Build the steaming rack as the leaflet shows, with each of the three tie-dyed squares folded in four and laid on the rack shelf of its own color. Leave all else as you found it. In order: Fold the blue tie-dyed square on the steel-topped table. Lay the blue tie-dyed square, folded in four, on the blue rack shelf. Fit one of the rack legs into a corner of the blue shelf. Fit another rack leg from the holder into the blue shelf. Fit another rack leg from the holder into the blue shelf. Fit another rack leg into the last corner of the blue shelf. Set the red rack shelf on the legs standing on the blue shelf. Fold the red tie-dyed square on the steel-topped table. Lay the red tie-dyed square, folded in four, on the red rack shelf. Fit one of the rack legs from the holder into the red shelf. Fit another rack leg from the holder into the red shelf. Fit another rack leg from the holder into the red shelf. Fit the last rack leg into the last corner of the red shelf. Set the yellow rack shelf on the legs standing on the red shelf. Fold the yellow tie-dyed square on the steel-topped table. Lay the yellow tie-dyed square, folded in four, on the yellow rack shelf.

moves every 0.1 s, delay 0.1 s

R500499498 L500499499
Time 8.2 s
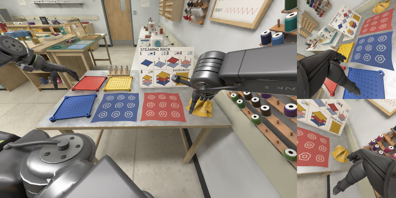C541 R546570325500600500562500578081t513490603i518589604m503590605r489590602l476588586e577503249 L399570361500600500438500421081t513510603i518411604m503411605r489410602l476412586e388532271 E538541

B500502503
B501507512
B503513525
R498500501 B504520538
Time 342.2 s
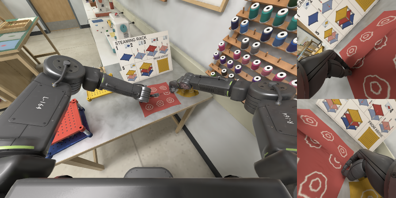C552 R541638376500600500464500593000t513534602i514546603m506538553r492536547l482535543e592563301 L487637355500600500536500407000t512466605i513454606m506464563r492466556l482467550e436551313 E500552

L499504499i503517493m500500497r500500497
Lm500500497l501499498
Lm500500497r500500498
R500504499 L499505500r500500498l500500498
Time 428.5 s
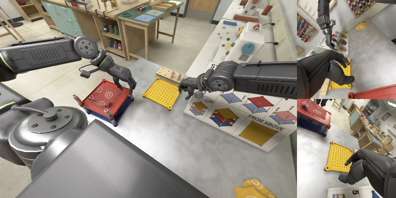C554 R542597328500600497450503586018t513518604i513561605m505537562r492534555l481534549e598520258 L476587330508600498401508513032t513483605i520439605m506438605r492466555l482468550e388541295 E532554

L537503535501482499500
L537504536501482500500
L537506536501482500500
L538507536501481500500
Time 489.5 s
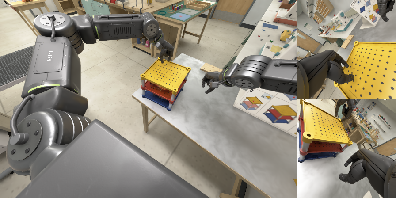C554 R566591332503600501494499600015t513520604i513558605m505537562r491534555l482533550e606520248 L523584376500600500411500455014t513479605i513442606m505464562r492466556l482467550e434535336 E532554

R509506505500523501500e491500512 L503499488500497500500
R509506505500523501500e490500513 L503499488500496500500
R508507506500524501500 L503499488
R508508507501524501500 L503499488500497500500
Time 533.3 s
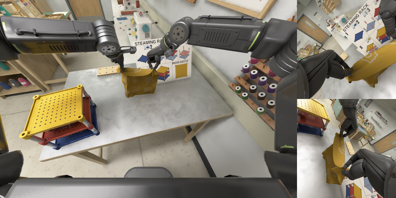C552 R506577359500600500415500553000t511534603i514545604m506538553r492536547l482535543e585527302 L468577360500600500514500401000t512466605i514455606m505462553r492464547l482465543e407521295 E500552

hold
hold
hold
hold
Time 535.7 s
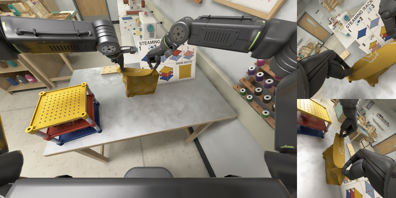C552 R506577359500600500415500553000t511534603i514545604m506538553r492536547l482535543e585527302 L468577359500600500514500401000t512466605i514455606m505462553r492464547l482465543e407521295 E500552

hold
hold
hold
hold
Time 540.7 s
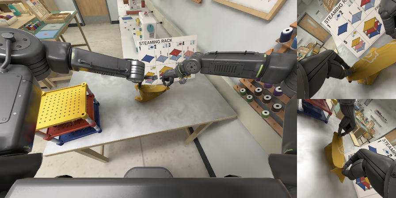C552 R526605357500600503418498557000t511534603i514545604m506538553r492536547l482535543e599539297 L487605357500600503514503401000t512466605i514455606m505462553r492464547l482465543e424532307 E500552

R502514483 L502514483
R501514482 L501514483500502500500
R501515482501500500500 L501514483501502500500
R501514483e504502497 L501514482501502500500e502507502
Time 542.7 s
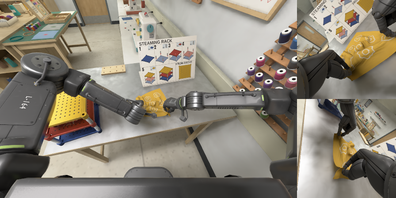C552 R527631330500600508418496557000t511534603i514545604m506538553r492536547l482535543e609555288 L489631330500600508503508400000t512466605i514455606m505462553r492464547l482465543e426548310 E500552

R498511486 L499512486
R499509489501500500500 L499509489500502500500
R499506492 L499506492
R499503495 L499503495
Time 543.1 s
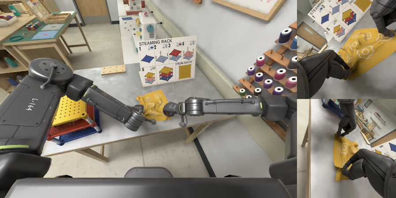C552 R527635326500600509418495557000t511534603i514545604m506538553r492536547l482535543e610559286 L489635325500600509501509400000t512466605i514455606m505462553r492464547l482465543e427552310 E500552

R499501497 L499501497
hold
L499500499
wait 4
L499499500
hold
hold
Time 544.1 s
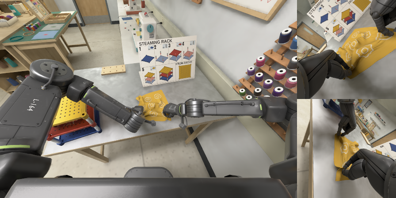C552 R527635325500600509418495557000t511534603i514545604m506538553r492536547l482535543e610560286 L489635325500600508500508400000t512466605i514455606m505462553r492464547l482465543e426553310 E500552

hold
Lt502489496i502512496
Rt502501499i500499499m500500502r500499501l500500501 Lt501495498i501506498m500500502r500501501l500500501
Rt501492501i499508501m500499504r500499503l500499503 Lt501507499i500494499m500500504r500501502l501502504
Rt501485502i499514502m500498507r500497506l501497505 Lt501514500i499484500m500502507r500502507l501503505
Rt501485502i499514502m499499507r500499507l501498505 Lt500515500i499484500m500501504l501502505
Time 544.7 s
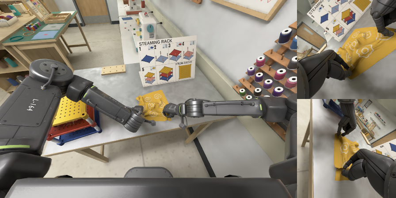C552 R527635325500600509418495557000t512531603i513549604m506537555r492535549l482535545e610560286 L489635325500600508500508400000t513469604i514453605m505463556r492465549l482466545e426553310 E500552

Rt500491501r500499505 Li499489500m500500502
Rl500500502 Lt500504500m500500502r500501502l500500502
Rm500500502 Lt500501500m500500502r500500502
Rl500500501 Lm500500502l500500501
Li500501500m500500502
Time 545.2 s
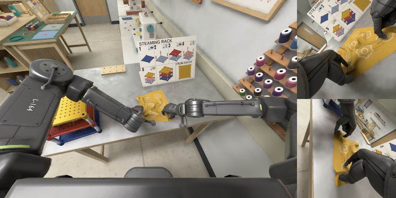C552 R527635325500600509418495557017t513519605i513561606m505536562r492534555l482533549e610560286 L489635325500600508500508400018t513482604i513439605m505464560r492466555l482467549e426553310 E500552

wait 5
R499496499 L499496499
R499492499 L499492499
R500484499499502500500e499496500 L499484499e500486500
R500478500498505500500e502485500 L499478498e503477499
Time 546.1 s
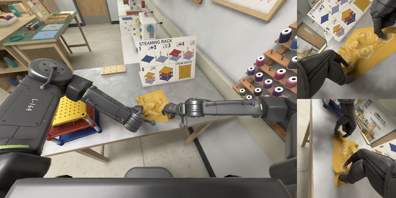C552 R527634325500600509418495557017t513519605i513561606m505536563r492534555l482533550e610560286 L489634325500600508500508400017t513482604i513440605m505464562r492466556l482467550e426552310 E500552

R500475500497507501500 L499475498e504467500
R500474501497508501500 L498475499e502470498
R501478503497512501500 L497478500499500500500e498475497
R501481506498516500500 L496481502e493481496
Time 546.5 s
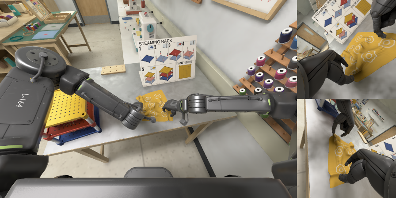C552 R527626325499600506422496563017t512519605i513561606m505536563r492534555l482533550e611555286 L488626325500600509500509400017t513482604i513440605m505464562r492466556l482467550e427542310 E500552

R501483510498519500500 L494483505498500500500e490484495
R501485514498520500500 L492485508497500500500e487487493
R502486519499521500500 L490486511497500500500
R503488524499521500500 L488488512497500500500
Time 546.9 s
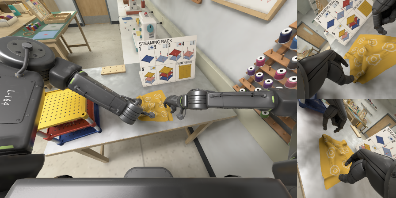C552 R528620328500600503436498577017t512519605i513561606m505536563r492534555l482533550e611553286 L487620326500600506500506400017t513482604i513440605m505464562r492466556l482467550e424537308 E500552

R503489528499520500500 L486489514497499500500
R504491532499520501500 L485491516e481496492
R504493533499519500500 L484493517498500500500e482499492
R504495531499517500500 L484495517498500500500
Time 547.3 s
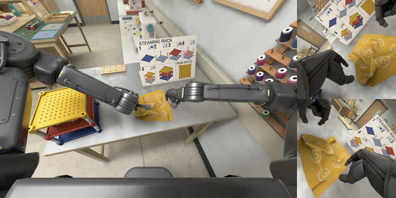C552 R529616338500600501457499590017t512519605i513561606m505536563r492534555l482533550e608553290 L483616331500600503501503400017t513482604i513440605m505464562r492466556l482467550e418533305 E500552

R503497525499513500500 L487497514
R502498518500509500500 L491498510499500500500
R501498510 L495499505
R501499504501503500500
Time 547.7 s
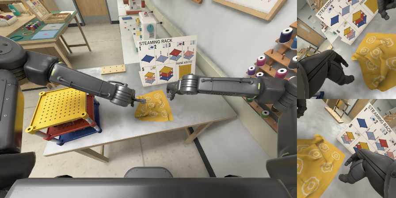C552 R531616347500600499473501596017t513519605i513561606m505536563r492534555l482533550e604553293 L478615336500600501501501400017t513482604i513440605m505464562r492466556l482467550e413533303 E500552

hold
hold
hold
R499501499 L502501500500501500500
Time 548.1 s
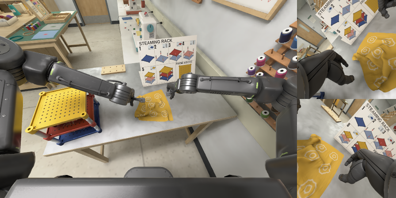C552 R531615348500600500476500597017t513519605i513561606m505536563r492534555l482533550e603553294 L478615337500600500500500400017t513482604i513440605m505464562r492466556l482467550e413533303 E500552

R498504500 L505504502500503500500
R497508502 L510508505500507500500
R497512503500501500500 L513512508500510500500
R497515503 L515515509500512500500
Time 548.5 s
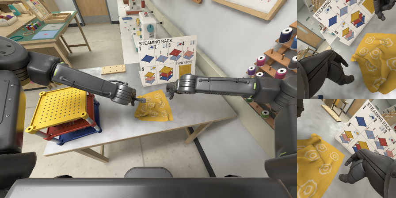C552 R530617349500600500476500597017t512519605i513561606m505536563r492534555l482533550e603554294 L480617338500600500496500400017t513482604i513440605m505464562r492466556l482467550e414534304 E500552

R497518503500502500500 L514517508500513500500e507517506
R497519502e491508506 L512519507500513500500e501522504
R497521501500502499500 L510521505500513500500
R498521501 L508522504501511499500
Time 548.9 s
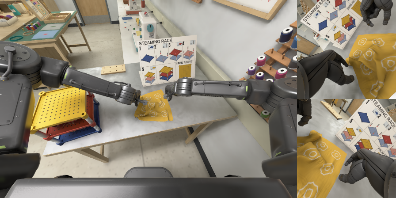C552 R529623350500600500477500597017t512519605i513561606m505536563r492534555l482533550e600556296 L485623341499600500481499402017t513482604i513440605m505464562r492466556l482467550e416538306 E500552

R498523500 L506523503501508499500
R499522500 L504522502500505499500
R499521499 L503521501500503500500
R500517499 L502517500500502500500
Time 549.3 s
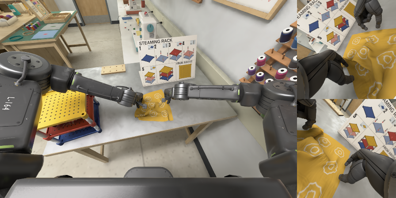C552 R529631351501600499478501598017t512519605i513561606m505536563r492534555l482533550e598560297 L487631343500600500472500404017t513482604i513440605m505464562r492466556l482467550e417545307 E500552

R499512499 L501512499501502500500
R500506499 L500506499
hold
L499500499
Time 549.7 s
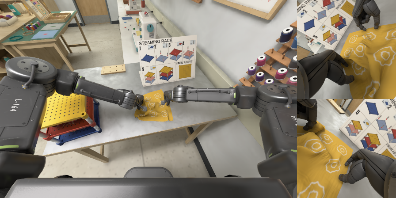C552 R529635351501600500478501598017t512519605i513561606m505536563r492534555l482533550e597563297 L487635343500600500470500405017t513482604i513440605m505464562r492466556l482467550e418549307 E500552

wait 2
R499500499 L500501499
R499502499 L500502499
R500504499 L500504499
R500505499 L500504499
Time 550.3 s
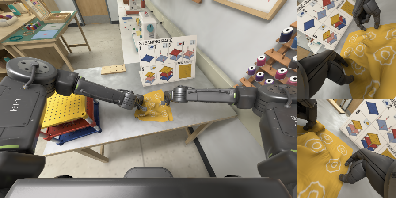C552 R529636351501600500478501598017t512519605i513561606m505536563r492534555l482533550e597563297 L487636343500600500470500405017t513482604i513440605m505464562r492466556l482467550e418550307 E500552

R500505499 L500505499
R500506499 L500505499
R500505499i500499500
R500505500499500500500 L499504500
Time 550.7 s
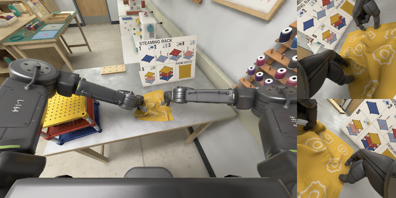C552 R529636351501600500478500598017t512519605i513561606m505536563r492534555l482533550e597564298 L487637343500600501470500405017t512481604i513440605m505464562r492466556l482467550e418551308 E500552

R500504500t501499500
Lt501501500
hold
Ri500499500 Li500499500
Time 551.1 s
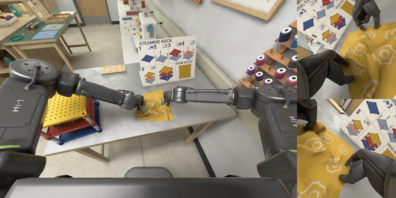C552 R528636351500600500478500598018t512518605i512560605m505536563r492534555l482533550e597564298 L487636343500600500469500405017t512482604i513440605m505464562r492466556l482467550e418551308 E500552

Lt502500501
Lt501500500i500500501
Lt501495500i500505500m500500499r500500499l500500499
Rt502500500 Lt501490498i501510498m500500497r500500497l500500498
Ri501499500 Lt501491499l501500498
Lt501495499i501505499m500500497l501500498
Lt500499500m500500497r500500498l501500498
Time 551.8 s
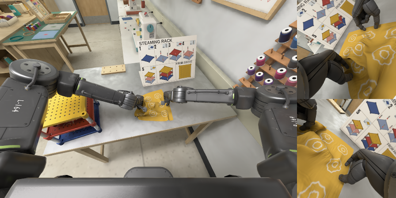C552 R528636351500600500478500598018t512518604i512560605m505536563r492534555l482533550e597564298 L487637343500600500469500405006t513475603i514449604m505464559r492466553l482467548e418551308 E500552

Lt500501501i499498501r500500498
Ri500498500 Lt500502501i499497501m500499499r500499498l500499499
Rt500505500i500495500 Lt501498500i500501500m500499501r500499500
Lt501493499i501506499m500499500r500499499
Ri500495500 Lt501490497i501509497m500500498r500499498l500499499
Rt500505500i500494500 Lt501490498i501509498l500500498
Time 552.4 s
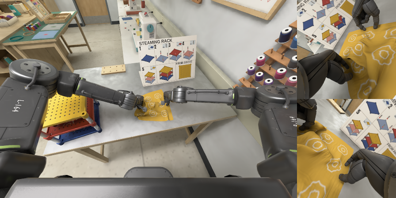C552 R528636351500600500478500598015t513521605i512559606m505536563r492534555l482533550e597564298 L487637343500600500469500405005t513473603i514449604m506463557r492465551l482466546e418551308 E500552

Ri501493500 L500503500m500500498r500500498l500500498
Rt500504500i501493500 L500503500t500495499m500500498r500500498l500500498
Rt500504500i501491499 Lt501494498i501505498
Rt500504500i501491499 Lt501493498i501506498m500499498l500499499
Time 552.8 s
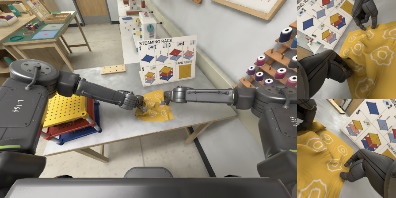C552 R528636351500600500478500598009t513525605i512557606m505536563r492534555l482533550e597564298 L487637343500600500469500405000t513468602i514455603m506463555r492465549l482466544e418551308 E500552

Rt500504500i501491499 Lr499499499
Rt500505500i501492500
Ri501493500
Rt500505500i501492499 Lt501492498i501506498
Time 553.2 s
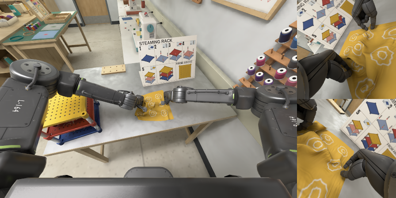C552 R528636351500600500478500598001t513530605i513551606m505536563r492534555l482533550e597564298 L487637343500600500469500405000t513468602i514455603m506462553r491464547l482465543e418551308 E500552

Rt500505500i502490498
Rt500505500i502490497
Ri501494498 Li501507498
Rt500507498i501490497m500500499
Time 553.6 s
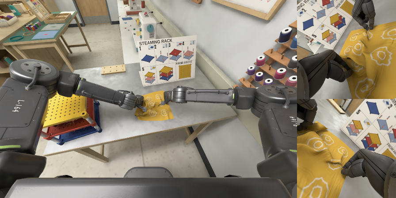C552 R528636351500600500478500598000t513534605i514546606m505536563r492534555l482533550e597564298 L487637344500600500469500405000t513467603i514455603m506462553r491464547l482465543e418551308 E500552

Rt501512495i502485494m500500497r500500498l500500498
Rt501516493i503481492 Lt501491497i502508497
Rm500500497r500500497l501500498
Rm500500497l501501498 Li501508497
Rt501515494r500500498
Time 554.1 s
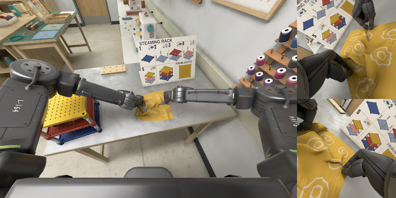C552 R528636351500600500478500598000t513535605i514545606m505536560r492534553l482533548e597564298 L487637344500600500470500405000t513468603i515456604m506462553r491464547l482465543e418551308 E500552

Rm500500497r500500498l500500498
Rr500500498l500500498 Lt501490497
Rm500500497r500500498
Rr500500498l500500498
Rm500500498
R501505499m500501498r500501498l500501498 L499504499
hold
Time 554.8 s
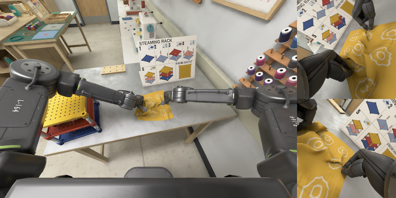C552 R528636351500600500478500598000t513535605i515545606m505537554r492534548l482534544e597564298 L487637343500600500469500405000t513468603i514455604m506462553r491464547l482465543e418551308 E500552

hold
R500504499r499501499
hold
Rr499501500
Rr500501500
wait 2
R501503499i502482493 L499502500
R501501499t501514495i502483493 L499500500t501491497i501508497
R501498499 L499496500499499500500t501492497i501507497
R501494499500501500500t501514495 L498492500
